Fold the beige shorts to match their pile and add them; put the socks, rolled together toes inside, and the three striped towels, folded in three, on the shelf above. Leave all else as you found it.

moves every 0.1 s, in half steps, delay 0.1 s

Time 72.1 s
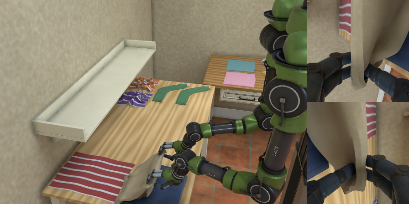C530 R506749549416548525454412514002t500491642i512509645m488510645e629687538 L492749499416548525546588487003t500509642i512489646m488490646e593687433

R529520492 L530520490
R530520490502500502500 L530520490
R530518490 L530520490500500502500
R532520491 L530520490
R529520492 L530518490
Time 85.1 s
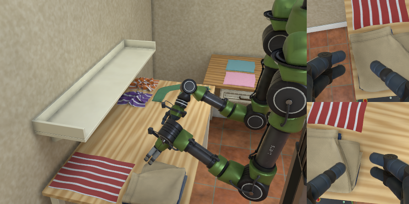C530 R509707554453587514509489599034t500474645i512525647m488525647e615687540 L493707496453587513545511589035t500527645i512474647m488475647e583686437

R459448518481538489500 L456446511509460481500
R457446518484540487500 L458448512507460481500
R457446516484540487500 L458448512507460481500
R457446516484540487500 L458446512507460479500
R459446518484540487500 L456446511507460479500
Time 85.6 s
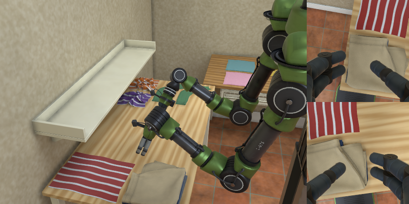C530 R499695558468594512540502592034t500474645i512525647m488525647e595682546 L481695499466594506515499599035t500527645i512474647m488475647e566682445

R459446518482540487500 L456446511507460481500
R459446518482540487500 L456446511507460481500
R459448518484540487500 L456446511509460481500
R459448518484540487500 L456446511509460481500
R461450516485538490500 L458450510507462483500
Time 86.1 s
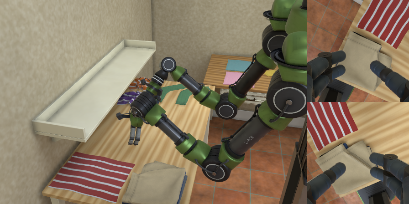C530 R489683562481598507567507574034t500474645i512525647m488525647e580675551 L471683502480598503482493598035t500527645i512474647m488475647e551674452

R472464512489526492500 L473464506504474488500
L490482502503488494500
R500492500
hold
hold
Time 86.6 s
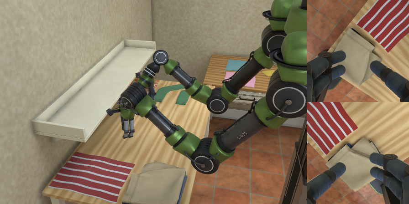C530 R484678564487599503577508563034t500474645i512525647m488525647e575672553 L466678504487599504468492594035t500527645i512474647m488475647e546671454

hold
L500500498
hold
hold
L503498496
